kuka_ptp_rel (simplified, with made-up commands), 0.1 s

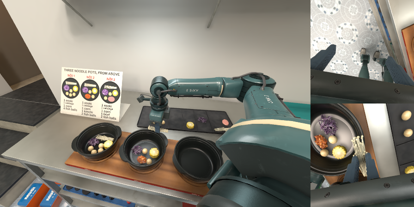R joints 82 69 -87 117 -95 87 10, 398 -306 117, 1 0 -100, 60 -80 1, 16. L joints 105 47 -94 87 -80 97 -139, 508 259 242, 0 0 -100, 0 -100 0, 110. Torso joints 380. Base. Head -38 35. Camera 98 -54 525, 65 -51 -57, -62 -79 0

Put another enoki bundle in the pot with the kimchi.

R: PTP_REL {A1 -1.04, A2 -2.75, A3 -0.97, A4 -0.58, A5 -1.52, A6 -1.16, A7 1.82}
R: GRIP(12.7)
L: PTP_REL {A1 -0.14, A2 0.03, A3 -0.06, A4 0.13, A5 -0.10, A6 -0.17, A7 0.07}
SET_torso({t1 1.7})
